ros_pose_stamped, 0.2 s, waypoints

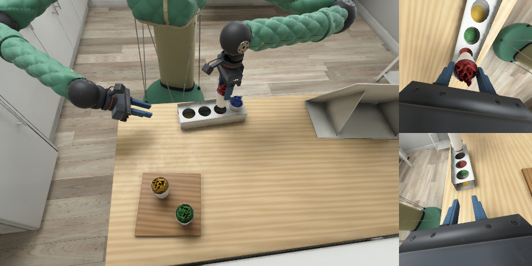R 712 129 102, -32 75 -57, 92 40 0, 30. L 601 385 154, 0 0 -100, -89 -46 0, 52. Camera 1150 371 724, -53 -6 -85, -19 98 5
right_pose: {position: {x: 0.7118, y: 0.1285, z: 0.1023}, orientation: {x: -0.487, y: -0.741, z: -0.255, w: 0.386}}
right_gripper: {position: 0.0298}
left_pose: {position: {x: 0.6013, y: 0.3853, z: 0.1541}, orientation: {x: 0.854, y: -0.521, z: -0.001, w: 0.002}}
left_gripper: {position: 0.0515}

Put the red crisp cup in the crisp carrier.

right_pose: {position: {x: 0.7116, y: 0.1284, z: 0.1025}, orientation: {x: -0.487, y: -0.741, z: -0.255, w: 0.385}}
left_pose: {position: {x: 0.6005, y: 0.3854, z: 0.1389}, orientation: {x: 0.854, y: -0.520, z: -0.001, w: 0.001}}
left_gripper: {position: 0.0469}
